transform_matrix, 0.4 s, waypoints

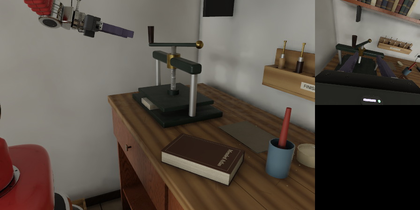R 503 371 345, 96 -4 -29, -2 -100 9, 71. Camera 220 -594 429, 36 86 -35, 92 -39 -1
matrix: 0.289 -0.019 0.957 0.503 0.081 -0.996 -0.044 0.371 0.954 0.091 -0.286 0.345; gripper: 0.071

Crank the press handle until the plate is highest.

matrix: 0.334 0.278 0.901 0.580 0.095 -0.961 0.261 0.435 0.938 -0.001 -0.347 0.347
